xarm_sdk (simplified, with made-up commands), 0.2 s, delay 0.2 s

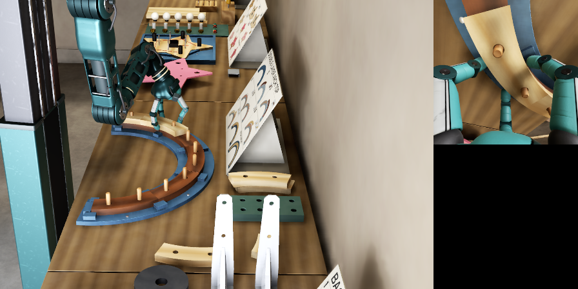R 203 309 898, 0 -1 -100, -100 -4 0, 69, tips 0 -41 152, 40 23 152, -35 20 152. Base. Camera 635 -1575 1788, -12 88 -45, 99 15 2
arm.set_servo_cartesian([203.2, 309.4, 898.4, -180.0, -0.6, -87.5])
arm.set_gripper_position(395)
arm.move_thumb(0.0, -41.3, 151.9)
arm.move_index(39.8, 23.0, 152.4)
arm.move_middle(-35.2, 20.3, 151.6)
base.move(0.0, 0.0, 0.0)

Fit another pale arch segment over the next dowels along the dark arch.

arm.set_servo_cartesian([208.5, 308.1, 940.3, -177.0, 3.5, -96.0])
arm.set_gripper_position(542)
arm.move_thumb(0.0, -55.3, 151.9)
arm.move_index(48.2, 27.8, 152.4)
arm.move_middle(-47.9, 27.3, 152.7)
base.move(-0.1, 0.0, 0.0)
